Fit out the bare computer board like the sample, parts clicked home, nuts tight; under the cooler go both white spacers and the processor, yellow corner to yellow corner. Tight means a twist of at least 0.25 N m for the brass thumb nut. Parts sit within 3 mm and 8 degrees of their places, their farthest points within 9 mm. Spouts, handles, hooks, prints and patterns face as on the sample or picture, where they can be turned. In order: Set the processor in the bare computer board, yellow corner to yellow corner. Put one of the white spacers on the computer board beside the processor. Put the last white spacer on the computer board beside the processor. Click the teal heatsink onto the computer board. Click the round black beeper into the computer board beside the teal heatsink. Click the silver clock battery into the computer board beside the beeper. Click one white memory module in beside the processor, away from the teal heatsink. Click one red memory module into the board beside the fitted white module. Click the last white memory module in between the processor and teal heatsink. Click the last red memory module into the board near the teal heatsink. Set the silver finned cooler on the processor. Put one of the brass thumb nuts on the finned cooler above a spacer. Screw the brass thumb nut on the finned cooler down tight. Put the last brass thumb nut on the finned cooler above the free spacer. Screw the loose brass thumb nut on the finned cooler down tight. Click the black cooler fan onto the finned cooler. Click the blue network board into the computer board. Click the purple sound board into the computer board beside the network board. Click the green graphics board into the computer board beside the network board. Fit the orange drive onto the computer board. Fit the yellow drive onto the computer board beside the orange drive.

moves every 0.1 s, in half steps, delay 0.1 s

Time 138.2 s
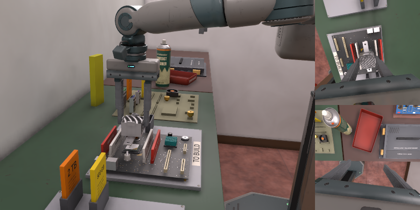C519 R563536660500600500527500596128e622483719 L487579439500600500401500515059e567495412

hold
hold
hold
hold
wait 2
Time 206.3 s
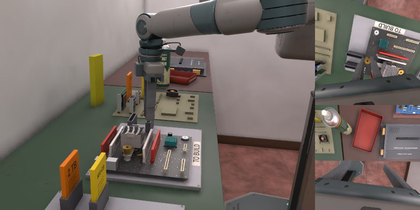C519 R563536660500600500527500596128e622482719 L497582463500600500529500404022e565499414

L468498457499454502500e490494506
L469500459499458502500
L475504465499462502500
L484514478500474500500
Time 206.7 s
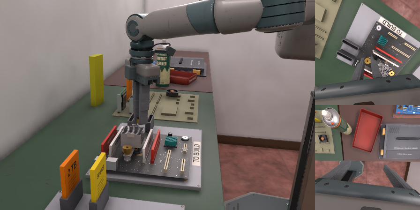C519 R563536660500600500527500596128e622482719 L491583456500600500553500415022e564498414

L492520489
L499518497
hold
hold
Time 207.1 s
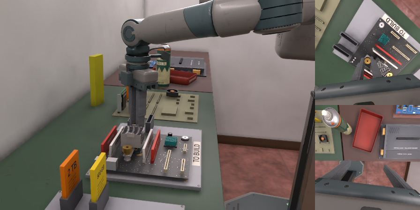C519 R563536660500600500527500596128e622482719 L490586454500600500560500420022e563499415

hold
hold
L502496501
hold
L501494503
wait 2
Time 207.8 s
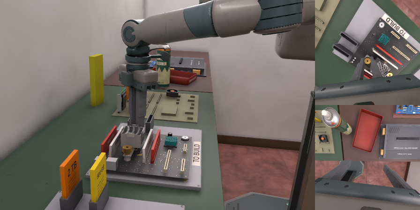C519 R563536660500600500527500596128e622482719 L490586454500600500560500420022e563499415

hold
L502500501
L503502499
L503506499
L503510499
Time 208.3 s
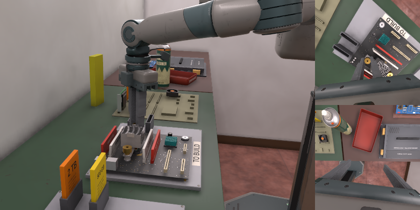C519 R563536660500600500527500596128e622482719 L489586454500600500560500420022e563499415

L503512499
L504510502
L504508502
L502504501
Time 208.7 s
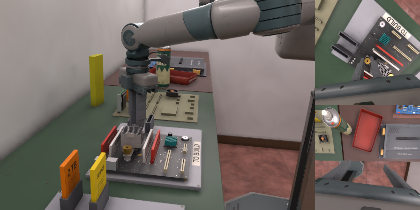C519 R563536660500600500527500596128e622482719 L490589454500600500560500420022e563500415

hold
hold
hold
L502502501500530500500
L502504501500564500500
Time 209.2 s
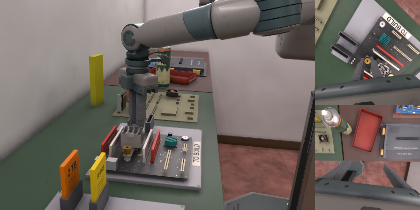C519 R563536660500600500527500596128e622482719 L490589454500600500560500420022e563500415

L502504501499598502500
L502504501499618502500
L502504501500630500500e496500503
L502504501500634500500
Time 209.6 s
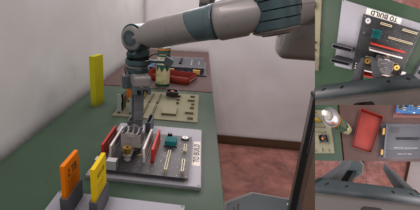C519 R563536660500600500527500596128e622482719 L490589454499600500507500400022e563500415

L502504501500634500500
L502504501500634500500
L502504501500634500500e494498504
L502502501500636500500
